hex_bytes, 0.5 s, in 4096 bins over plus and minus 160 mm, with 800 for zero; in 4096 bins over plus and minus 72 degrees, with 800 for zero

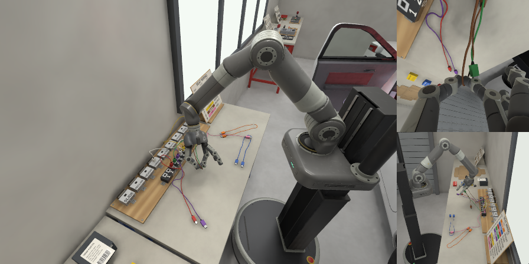R -3 752 633, 12 89 -43, 96 1 30, 0, tips 0 -11 176, 30 100 173, 0 7 179, -30 101 173. Base. Camera 951, 0 65 76, 100 1 0

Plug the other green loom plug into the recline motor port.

80889E5707F08A27D5FFF8007E580C8008687C880082681880085A7C9800800800
